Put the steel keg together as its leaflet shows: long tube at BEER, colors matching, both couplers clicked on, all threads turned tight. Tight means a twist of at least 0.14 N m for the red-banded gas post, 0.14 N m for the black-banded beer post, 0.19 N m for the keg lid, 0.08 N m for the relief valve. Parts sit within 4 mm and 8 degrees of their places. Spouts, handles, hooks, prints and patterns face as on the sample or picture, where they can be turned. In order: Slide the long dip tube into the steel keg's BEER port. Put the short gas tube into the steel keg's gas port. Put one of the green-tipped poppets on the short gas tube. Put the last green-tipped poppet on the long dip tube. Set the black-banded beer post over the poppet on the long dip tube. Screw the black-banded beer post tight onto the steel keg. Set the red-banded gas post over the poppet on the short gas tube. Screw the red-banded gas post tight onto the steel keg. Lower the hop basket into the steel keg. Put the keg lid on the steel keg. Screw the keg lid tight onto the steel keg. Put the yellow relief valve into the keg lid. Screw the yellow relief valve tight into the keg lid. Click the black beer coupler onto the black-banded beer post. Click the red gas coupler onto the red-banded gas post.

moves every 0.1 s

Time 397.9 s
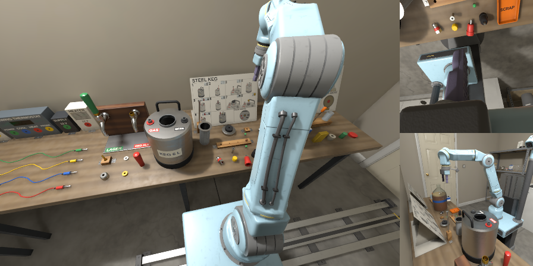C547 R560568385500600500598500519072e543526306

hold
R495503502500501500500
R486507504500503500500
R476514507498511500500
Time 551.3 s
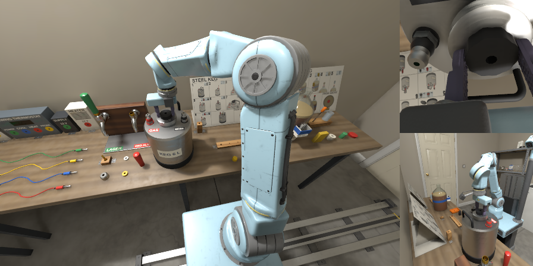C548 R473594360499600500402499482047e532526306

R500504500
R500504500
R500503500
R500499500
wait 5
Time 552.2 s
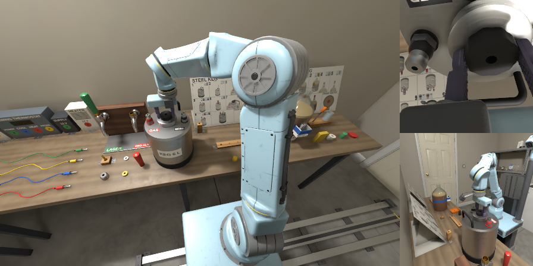C548 R473595360499600500402499482047e532526306

R501499497500513500500
R501499494500527500500
R500500492500538501500
R498500491500544501500
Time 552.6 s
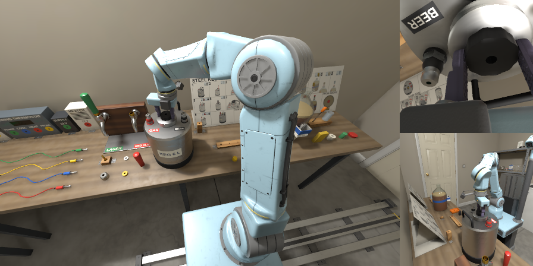C547 R473595357499600500403499525047e531525303

R496500491500547501500
R495500492500548501500
R493500493500548501500
R492500495501548501500
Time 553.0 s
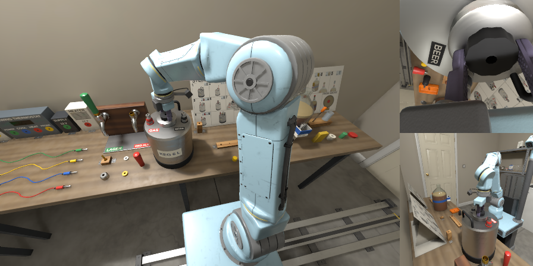C547 R471595354499600500444500583047e529524299

R491500496501548501500
R491500498501548500500
R490500500501548500500
R491500502501548500500
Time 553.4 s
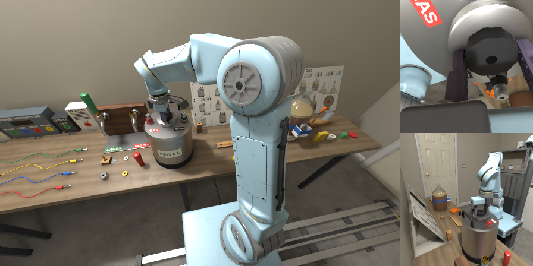C547 R467595353500600500514500599047e525524299

R491500504501548500500
R491500506501550500500
R492500507501551500500
R494500509501551500500
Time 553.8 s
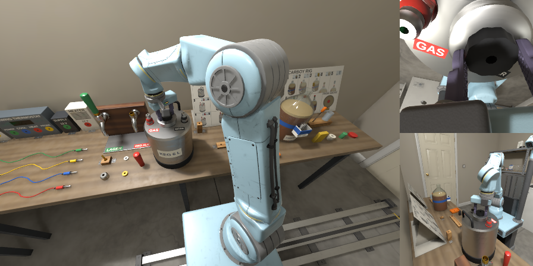C547 R463595355500600500579500562047e521526300

R496500510501551500500
R498500511501552500500
R500500512501553499500
R502500512501553499500
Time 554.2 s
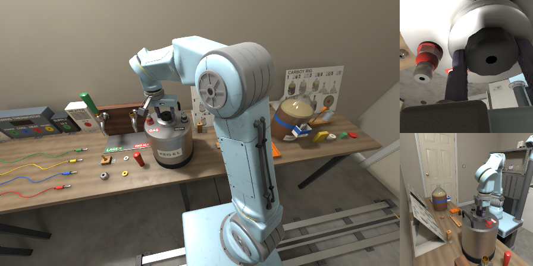C547 R462596359500600500599500488047e516527301

R504500511501555499500
R507500510500555499500
R508500509500554499500
R510500507500555499500
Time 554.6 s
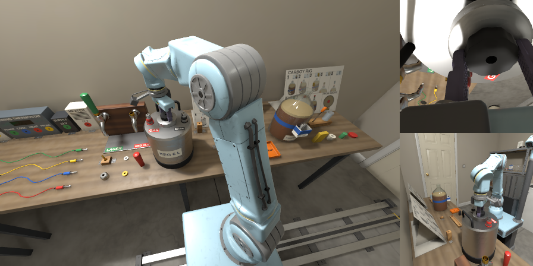C547 R464596363500600499558499418047e513528301

R511500505500554499500
R512500503500554499500
R512500501500554500500
R512500498500553500500
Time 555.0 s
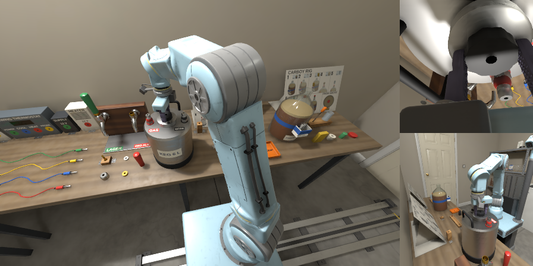C547 R469596364500600499479499402047e512528299

R511500496500552500500
R510500494500551500500
R508500493500549500500
R506499493500542500500
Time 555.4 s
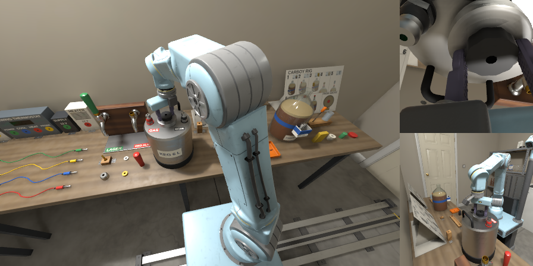C547 R472596362499600499418499443047e512526294

R504500494500534500510
R503500496500520500500
hold
hold
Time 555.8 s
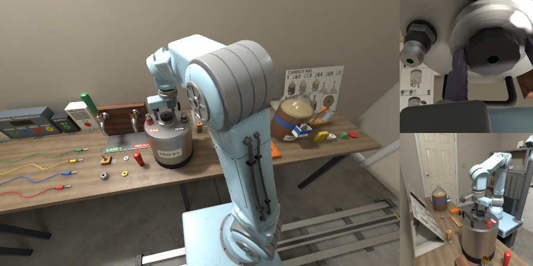C547 R473596361499600500406499465057e513525292

hold
hold
R500500503500487500500
R499500507500472500500
R497500509499461500500
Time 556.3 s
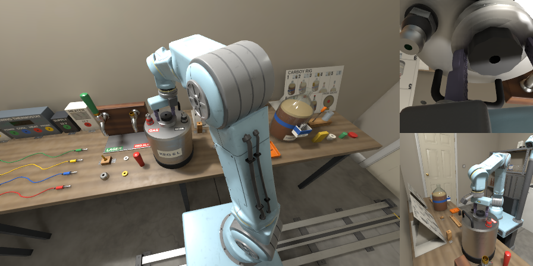C547 R473596363499600499420499440057e513526294

R494500508499454500500
R491501507500450500500
R489500506500449500500
R488500504500448500500
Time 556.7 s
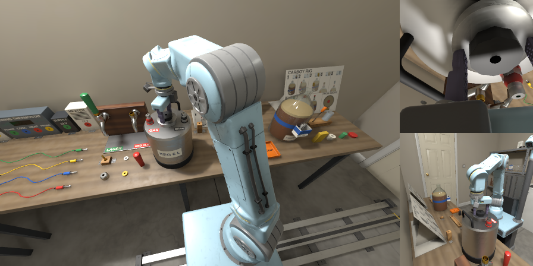C547 R469596365500600499483499401057e512528299

R488500501500446500500
R488500498500446500500
R488500495500446500500
R489500493500445500500
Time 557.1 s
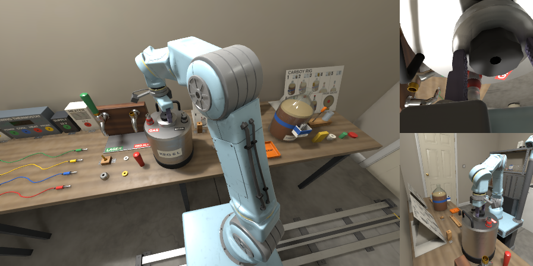C548 R463596364501600499561499421057e513529301

R491500491500444500500
R493500490500444499500
R495500488500445499500
R498500487500446500500
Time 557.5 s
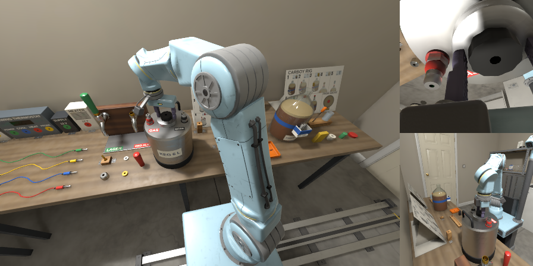C547 R461596359501600500600499493057e515528302

R501500487500445500500
R503500487500445500500
R505500489500447500500
R508499491500448500500
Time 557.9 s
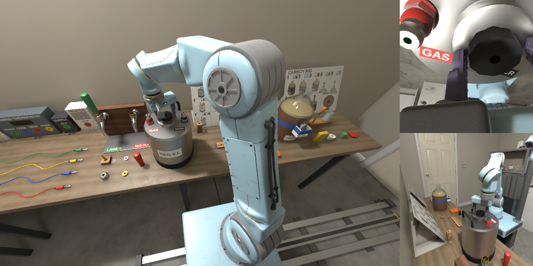C547 R462596354500600501573499568057e519526299

R509500492500449500500
R510500494500450500500
R511500496500451499500
R512500499500452499500
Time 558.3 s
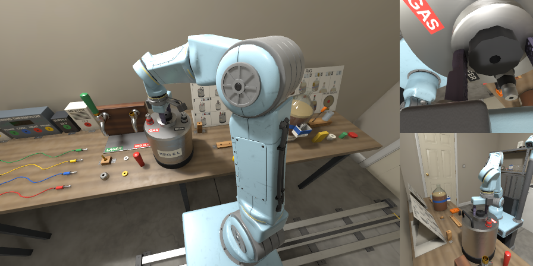C547 R467596352500600501506499600057e524524298

R511500500500453500500
R511500503500452500500
R510500505500452500500
R509500506499453500500
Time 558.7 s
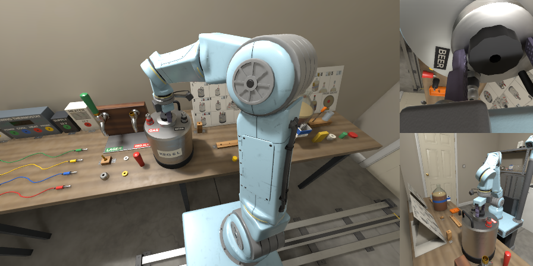C547 R472596353499600501438499579057e528523298

R508500507499453500500
R506500509500452500500
R505500510500452500500
R503500511500454500500
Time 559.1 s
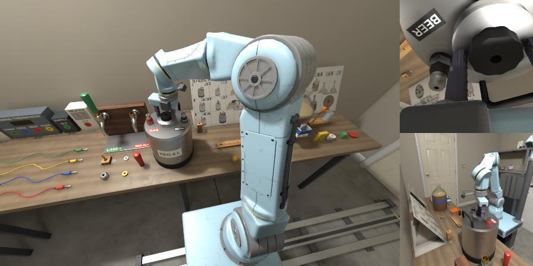C547 R474596357499600500402499519057e531524301

R499500509500461500500
R496500507500469500460
R497500503500483500460
R499500501500495500460
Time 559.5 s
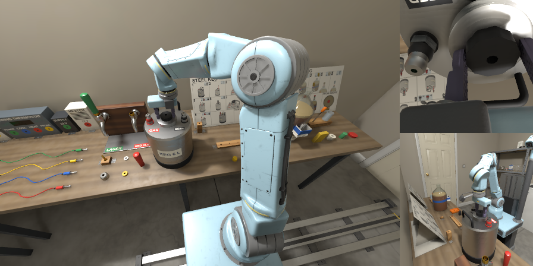C548 R473596360499600499402499481046e532526306

R500500499500500500460
R501500500500500500490
R501500500500500500490
R501500500500501500490
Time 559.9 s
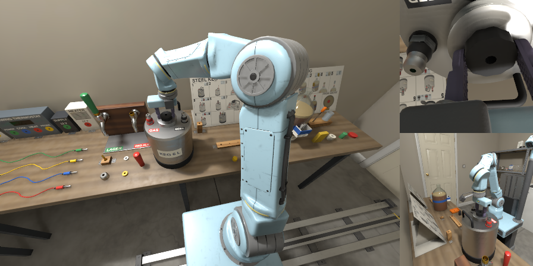C547 R473596360499600500402499481045e532526306

hold
hold
R501500500500500500500
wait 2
R501500497500513500500
R501500495500527500500
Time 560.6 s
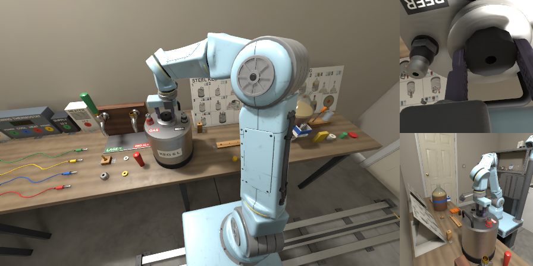C547 R473596359499600500400499494045e531526305

R500500492500538500500
R499500491500546500500
R497500491500548500500
R495500492500548500500
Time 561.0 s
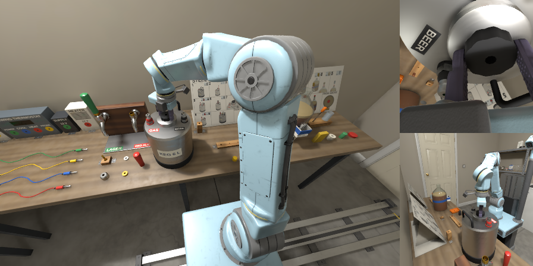C547 R472596355499600500419499558045e530524301

R494500493500547500500
R493500494500547500500
R492500496500547500500
R491500498500547500500
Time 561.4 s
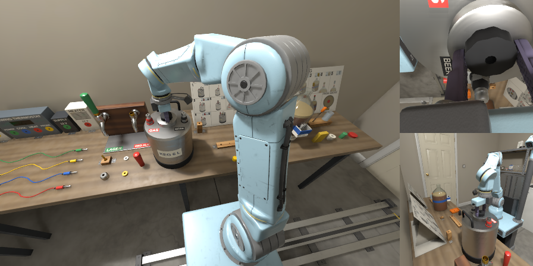C547 R469596353499600500477499597045e527524298

R491500499501547500500
R491500501501548500500
R491500503501549500500
R491500505501550500500
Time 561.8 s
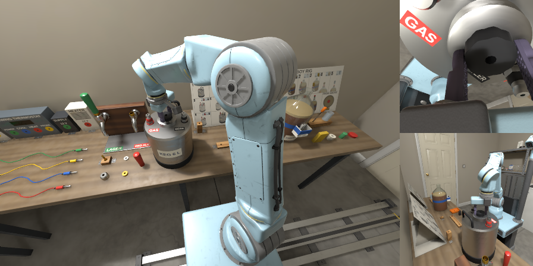C547 R465596354500600501548500588045e523525298

R492500507501551500500
R493500508501551500500
R495500510501551500500
R497500511500553500500
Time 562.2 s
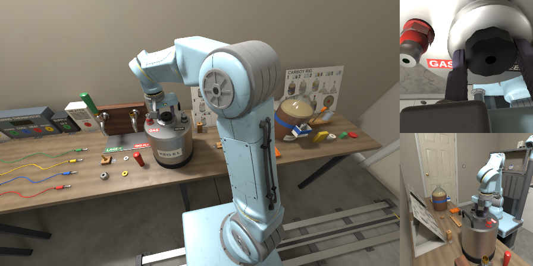C547 R462596357500600500596499528045e518526300

R499500511500553500500
R501500511500553500500
R503500511500554500500
R506500511500555499500
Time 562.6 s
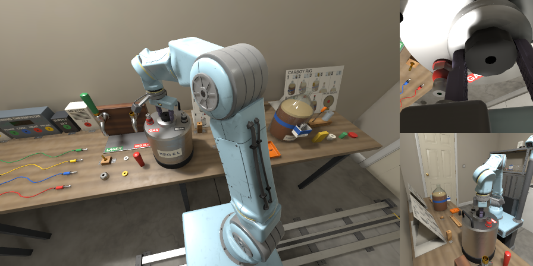C547 R462596362501600500586499450045e514528301

R508500509500554499500
R509500508500554500500
R510500506500554500500
R511500503500554500500
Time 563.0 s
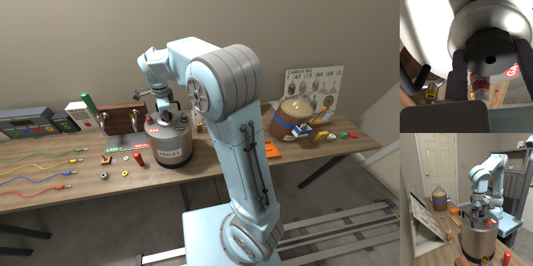C547 R466597364500600499522499402045e512528300

R512500501500554500500
R511500500500548500500
R508500499500537499500
R506500499500524499512
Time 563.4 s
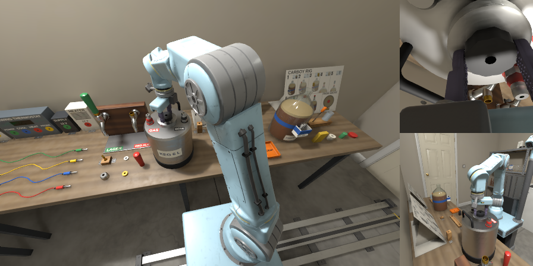C547 R470597364500600499459499409045e512527297

hold
R501500499500502500500
R499500499
hold
hold
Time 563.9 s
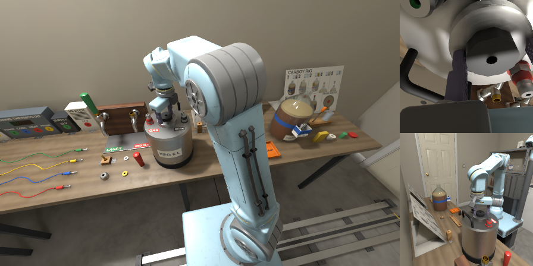C547 R470596364500600499454499411057e512527297

hold
R499500502500489500500
R497500505500477500500
R494500505500467500500
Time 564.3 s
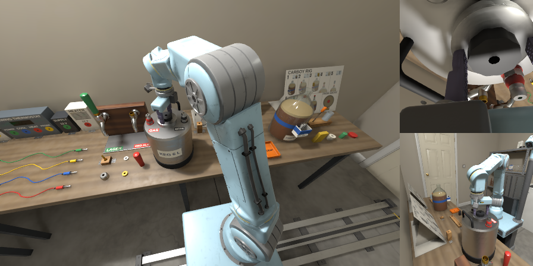C548 R469596365500600499476499403057e512527298

R491500503500460500500
R490500501500456500500
R490500499500456500500
R493500496500464500500
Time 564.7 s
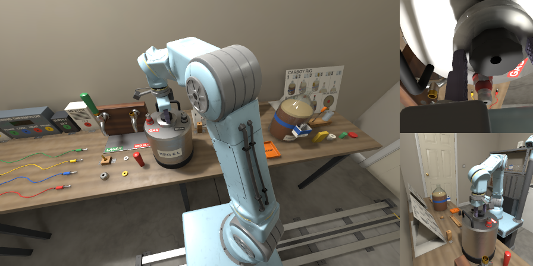C547 R465596365500600499539499408057e512529301

R496500494500474500460
R499500496500486500460
R500500499500496500460
R500500499500500500460
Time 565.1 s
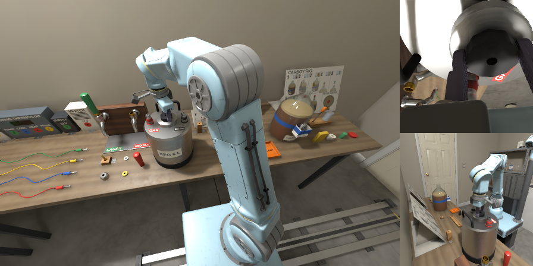C548 R465597364500600500555499416048e513528301

R500500499500501500490
R500500499500501500490
R500500499500501500490
hold
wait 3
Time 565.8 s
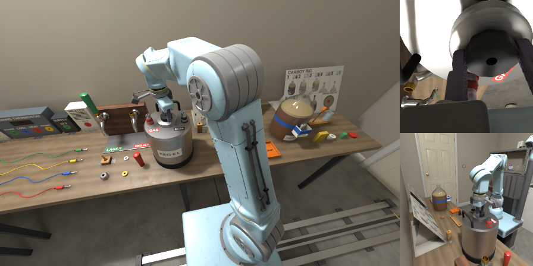C548 R465597364500600500555499416047e513528300

R501500500500510500500
R503500501500521500500
R506500501500532500500
R507500501500539500500
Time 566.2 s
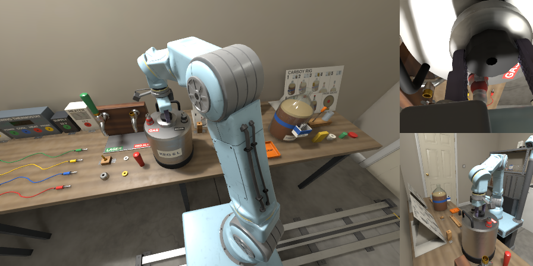C548 R466597364500600499529499404047e512528300

R508500500500542500500
R507500499500541500500
R506500498500535500500
R504500498500528500500
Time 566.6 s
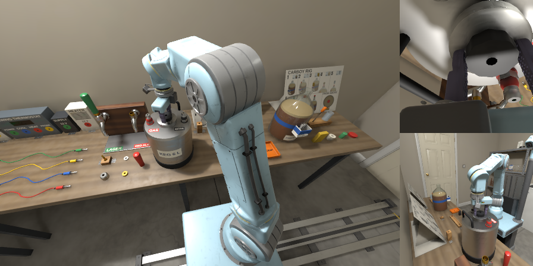C547 R469597364500600499471499404047e512527297

R503500499500521500500
R502500499500515500500
R501500500500509500500
hold
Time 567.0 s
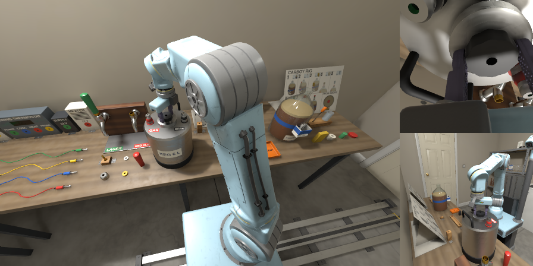C547 R471597364500600499451499413047e512527296

hold
R499500501500501500510
R499500501500501500509
hold
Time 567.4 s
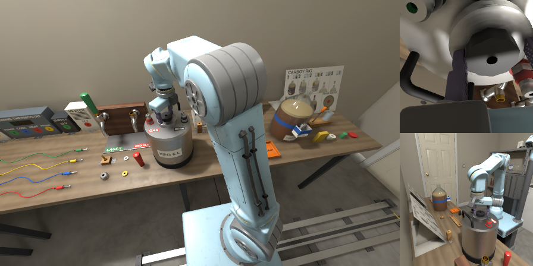C548 R470597364500600499450499413057e512527296

hold
R501500500500500500503
hold
hold
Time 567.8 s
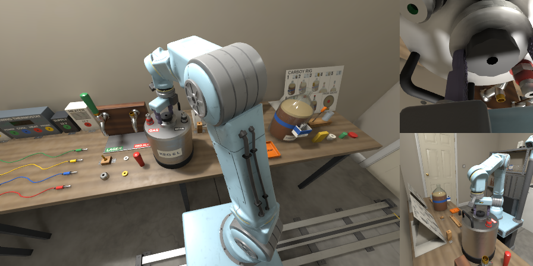C547 R471597364500600499450499414059e512527296

R501499502
R501497503
R501492502
R503485500
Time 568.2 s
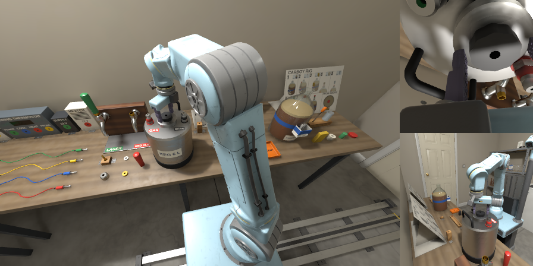C548 R471594365500600499450499414059e512527297

R513481497500497500500
R526481493500493500500
R539486489500484500500
R546494488500474500497
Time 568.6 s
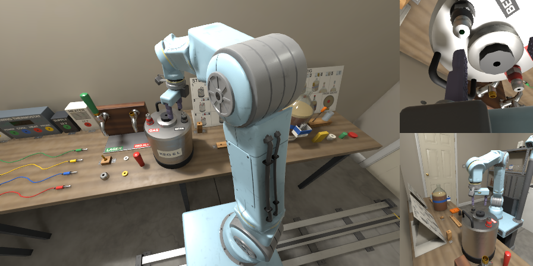C547 R484587361500600499466499406059e520523291

R547503488500466500500
R544511488499463500492
R541518487499461499500
R538522488500461499495
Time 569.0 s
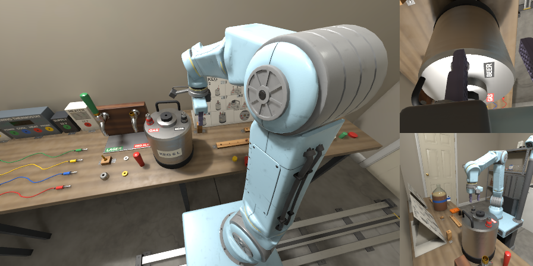C547 R503593356500600499522499402049e531520284

R537526489500461500500
R535529490500461500495
R532530490500461499500
R531532490500461499500
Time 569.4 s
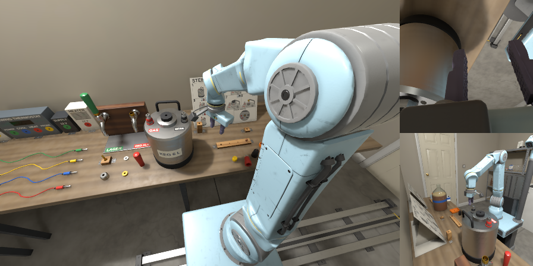C547 R518606352501600500573500431041e536518281

R530534490499461500500
R528536491499461500500
R526537491500461500500
R525538491500461500500
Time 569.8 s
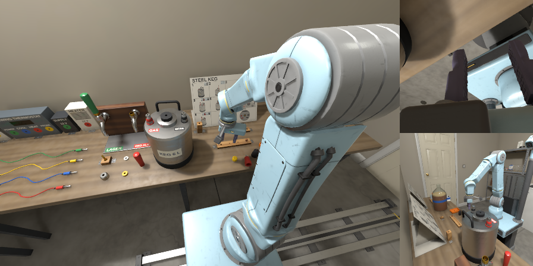C547 R530622348500600500599500484041e537519284

R524539491500462500500
R523541492500464499500
R521542493500472499500
R518539494500482500500
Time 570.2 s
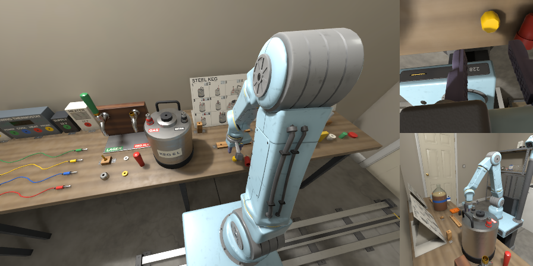C548 R540640344500600500595500530041e537522295

R512530496500490500500
R507519497501496500500
R502509499
R501503499500500500500
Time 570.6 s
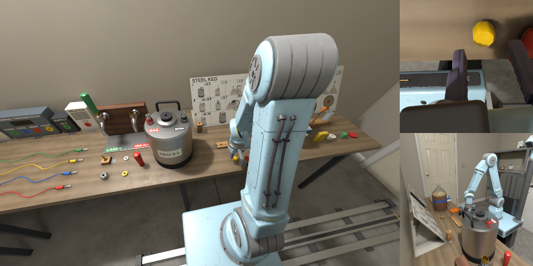C547 R543647343500600500593500536041e538525304

R500500500
hold
R500501501500500500493
R502506502
R504511502
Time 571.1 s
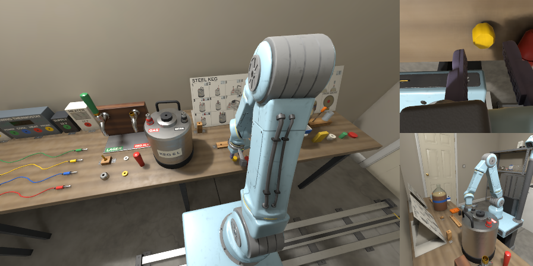C547 R543648344500600500593500536034e538525305

R504513502500501500500
R502514501
R501512500
R500508500500500500466
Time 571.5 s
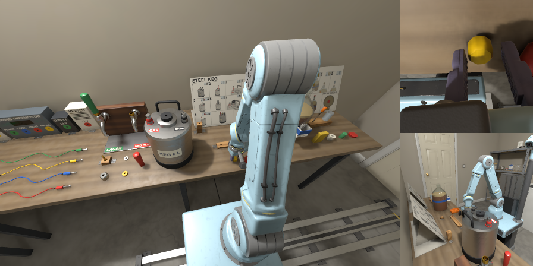C548 R544654344500600500594500535034e539528312

R500504501
R501501501
hold
hold
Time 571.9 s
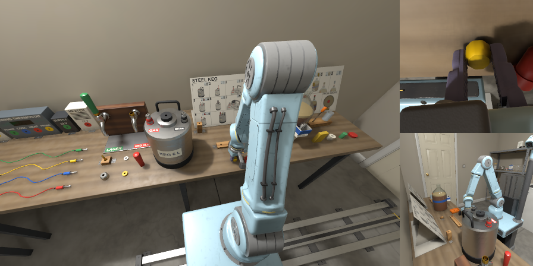C547 R544655344500600500593500536023e539529313

hold
R500491500
R500480500500499500500
R497467499500494500500
